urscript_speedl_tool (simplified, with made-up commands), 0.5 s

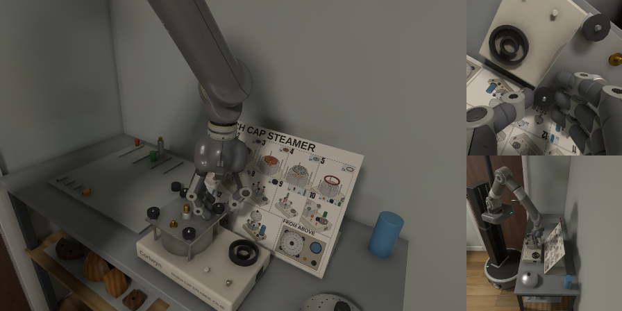R -7 402 535, 0 100 0, -100 0 5, 26, tips 0 -25 176, 30 23 178, 0 23 178, -30 21 178. Base. Camera 1342, 3 45 89, 100 -7 0

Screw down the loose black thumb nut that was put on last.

speedl(in_tool([0.001, 0.000, 0.000, 0.00, 0.00, 0.00]), a=5)
rq_move(243)
set_thumb([0.000, 0.027, -0.012])
set_index([0.000, -0.013, -0.006])
set_middle([0.000, -0.013, -0.005])
set_ring([0.000, -0.015, -0.007])
set_base([0.000, 0.000, 0.000])
